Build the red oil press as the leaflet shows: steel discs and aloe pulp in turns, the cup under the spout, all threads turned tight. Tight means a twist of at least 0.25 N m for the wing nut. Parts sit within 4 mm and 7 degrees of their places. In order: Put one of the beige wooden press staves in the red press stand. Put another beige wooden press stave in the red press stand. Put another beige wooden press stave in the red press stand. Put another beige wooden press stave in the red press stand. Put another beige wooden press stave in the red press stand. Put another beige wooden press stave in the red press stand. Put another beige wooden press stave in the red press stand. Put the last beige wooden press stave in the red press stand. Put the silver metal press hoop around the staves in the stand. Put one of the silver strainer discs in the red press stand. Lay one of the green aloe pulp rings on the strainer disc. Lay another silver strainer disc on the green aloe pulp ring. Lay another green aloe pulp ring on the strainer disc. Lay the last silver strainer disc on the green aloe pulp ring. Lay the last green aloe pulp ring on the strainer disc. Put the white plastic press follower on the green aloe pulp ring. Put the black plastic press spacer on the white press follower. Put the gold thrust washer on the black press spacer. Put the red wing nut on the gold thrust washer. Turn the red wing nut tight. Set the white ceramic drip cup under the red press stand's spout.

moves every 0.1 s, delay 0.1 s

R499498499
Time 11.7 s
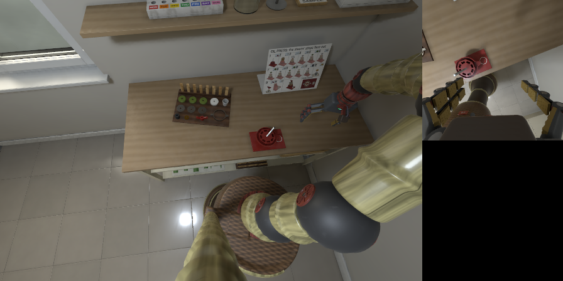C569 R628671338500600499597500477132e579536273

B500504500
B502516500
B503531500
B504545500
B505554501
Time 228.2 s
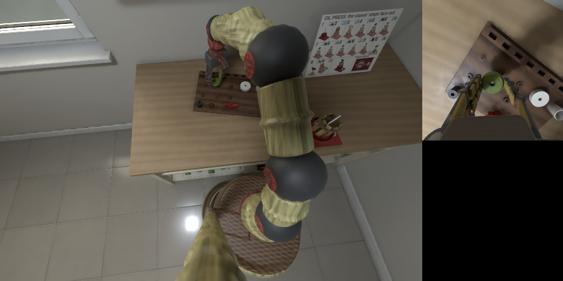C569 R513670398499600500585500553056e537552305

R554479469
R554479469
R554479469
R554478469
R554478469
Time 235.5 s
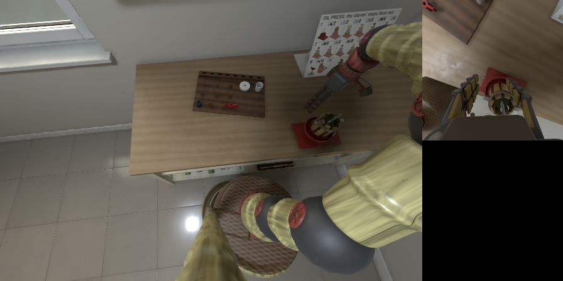C569 R610647351500600499585500553071e567532268

R454515539
R454515540
R454515540
R455514540
R455515540
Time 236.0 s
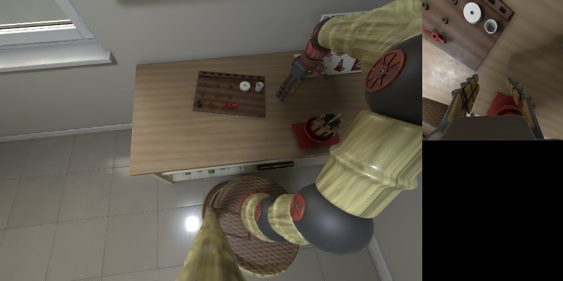C569 R589655370501600499585500553071e564536279

R455515540
R455515540
R456514539501500501500
R456514539
R460513536
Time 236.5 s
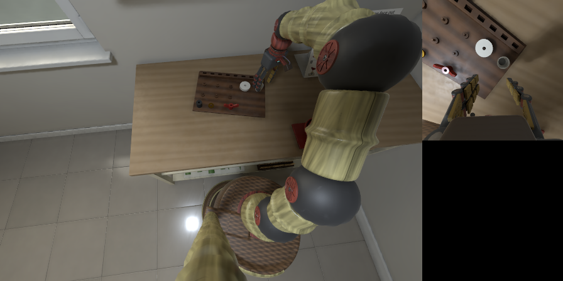C569 R563664392501600499585500552071e556547300

R465513531
R474513523
R482515515
R492513508
R498510502
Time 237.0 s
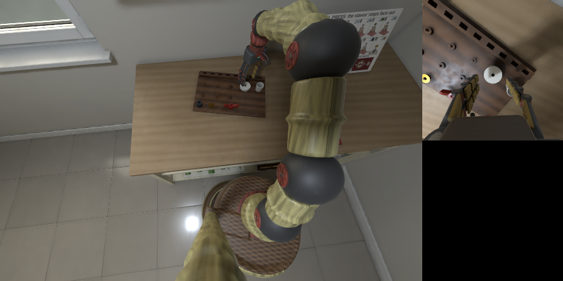C569 R551672403500600499585500553071e552555310

R501504499
R501501498
hold
hold
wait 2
R502498499
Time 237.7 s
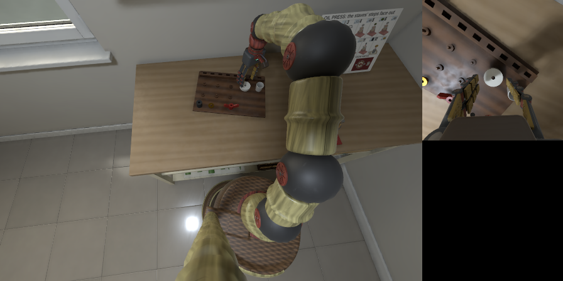C569 R551673404500600500585500553071e551556310

hold
R502499499
hold
hold
R501503498
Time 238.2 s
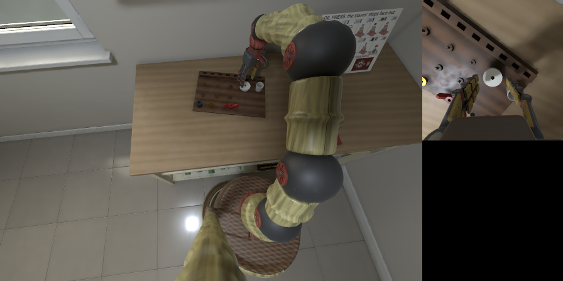C569 R551673404500600500585500553071e552556310

R501508498
R501516498
R501520499
R501519498
R501512498
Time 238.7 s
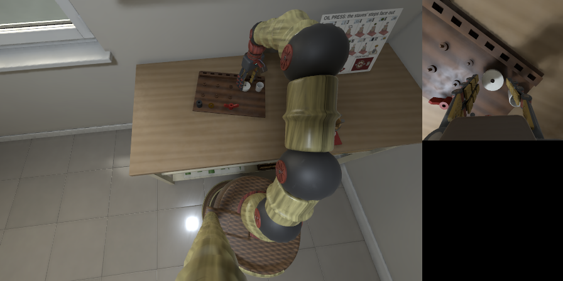C569 R551682403500600500585500553071e552559313

R501505498
hold
hold
R501498499500500500476
hold
hold
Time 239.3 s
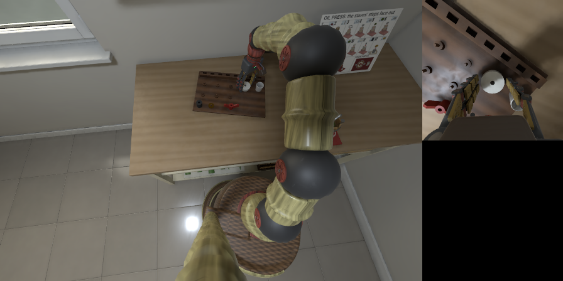C569 R551684403500600500585500553071e552560314

hold
hold
hold
hold
hold
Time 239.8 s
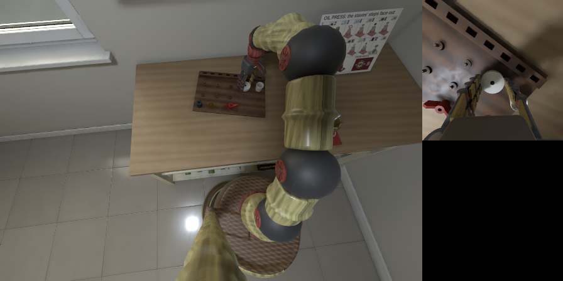C569 R551684403500600500585500553057e552560314

hold
hold
R500493498
R501487498
R503477496
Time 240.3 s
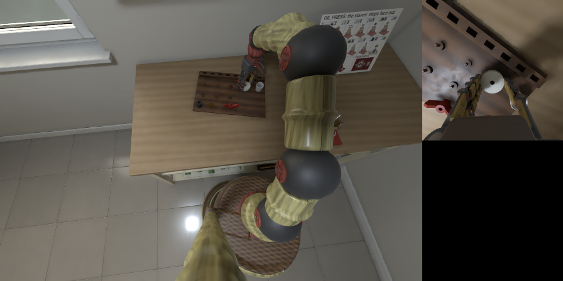C569 R551682403500600500585500553056e552559313

R508470492
R518468484
R529471474
R538473466
R543472461
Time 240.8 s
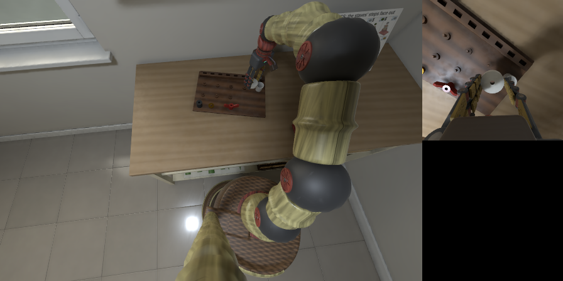C569 R560669396500600500585500553056e555551304

R545472459
R545472459
R546473458
R546472458
R546472458
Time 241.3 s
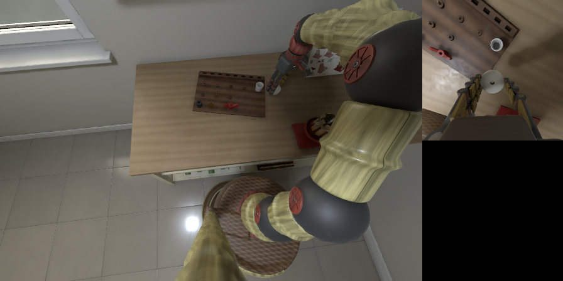C569 R582656375499600501585500553056e562539286

R546472459
R546472459
R546472459
R546472458
R546472458
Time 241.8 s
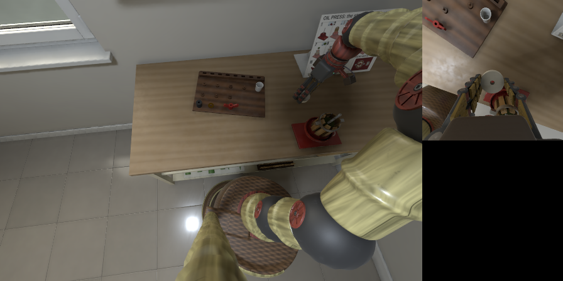C569 R605642355499600501585500553056e566532269

R545472459
R544473461
R538477465
R532482471
R524492479
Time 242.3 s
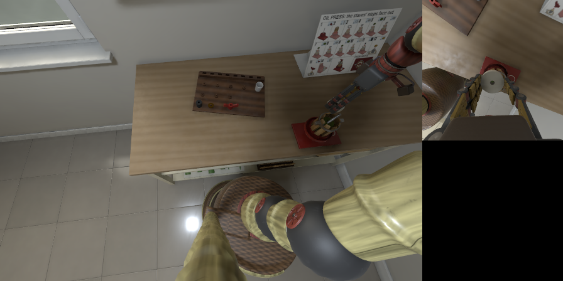C569 R627629335499600500585501552056e567528257

R516501485
R508509492
R502510497
R500506499
R499501499
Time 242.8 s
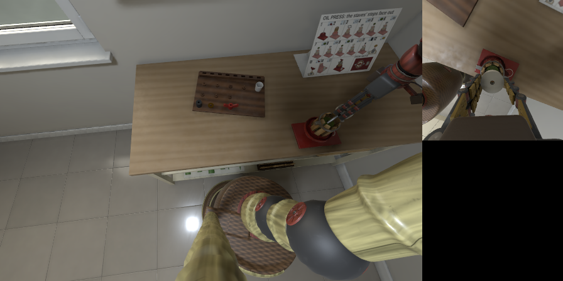C569 R632633331500600500585501553056e568529257

hold
hold
hold
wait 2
R498498499
hold
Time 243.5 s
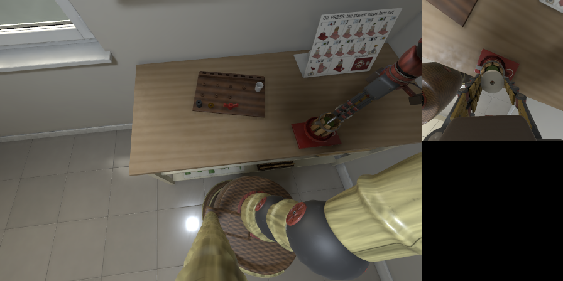C569 R632633331500600500585501552056e568529256

R498499499
hold
hold
R500501499
R500504499
